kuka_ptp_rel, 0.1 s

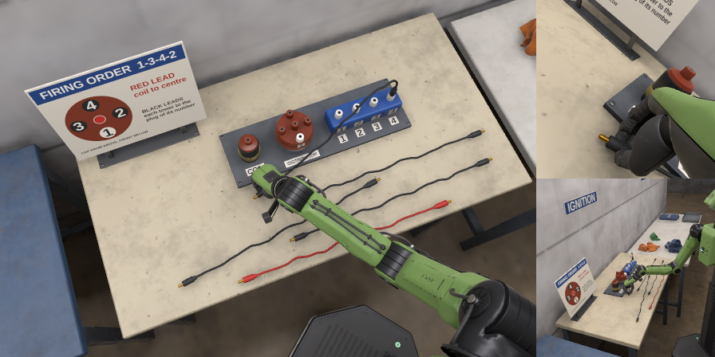R joints 17 12 84 -67 24, 579 -275 15, 0 3 -100, 92 -39 -1, 9, tips 15 35 124, 24 59 125, 6 59 124, -10 40 63. Torso joints 849. Base. Camera 369 34 1242, 17 -27 -95, -85 -53 0

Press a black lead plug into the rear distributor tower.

PTP_REL {A1 0.10, A2 -0.01, A3 -0.09, A4 -0.01, A5 -0.02}
GRIP(0.0)
SET_thumb({thumb_x -0.3, thumb_y -1.1, thumb_z 0.7})
